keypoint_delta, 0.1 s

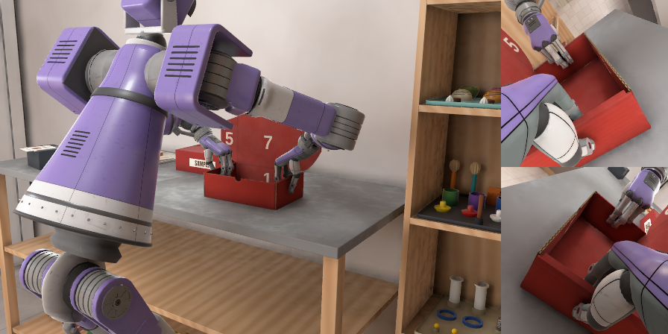R 113 386 1470, 3 100 2, -85 1 53, 4, tips 15 36 124, 22 55 124, 5 55 122, -11 44 56. L -97 382 1601, 8 100 -5, -86 10 50, 3, tips 14 -36 122, 18 -54 124, 4 -55 123, -10 -42 58. Base. Camera 433, 0 21 98, 100 -1 0

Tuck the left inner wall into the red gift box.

R507517497491500496499499492t504534483i499489495m500492497r500499501 L502516503501500497493501502t506469485i502518492m501515492r500500499 B500500500
